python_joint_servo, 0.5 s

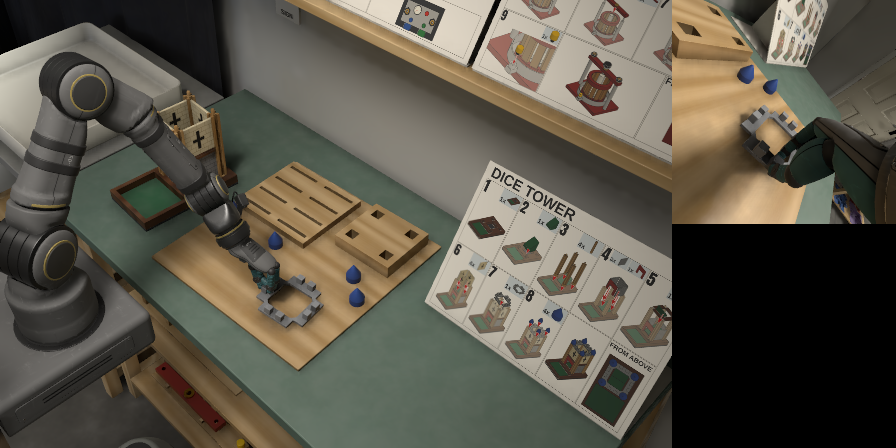R joints -18 29 -24 129 -62 28 133, 395 -133 41, 0 -1 -100, 19 -98 1, 1, tips 13 29 104, 13 50 106, 5 37 55. Torso joints 578. Base. Camera -201 -939 1119, 51 53 -68, 71 -70 0
arm.servo_j([-0.312, 0.503, -0.424, 2.260, -1.078, 0.494, 2.322])
arm.gripper.move(0.001)
arm.move_thumb(0.013, 0.029, 0.104)
arm.move_index(0.013, 0.050, 0.106)
arm.move_middle(0.005, 0.037, 0.055)
torso.move(0.578)
base.move(0.000, 0.000, 0.000)

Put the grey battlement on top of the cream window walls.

arm.servo_j([-0.334, 0.271, -0.292, 2.135, -0.944, 0.670, 1.885])
arm.gripper.move(0.000)
arm.move_thumb(0.014, 0.037, 0.101)
arm.move_index(0.014, 0.042, 0.103)
arm.move_middle(0.005, 0.037, 0.053)
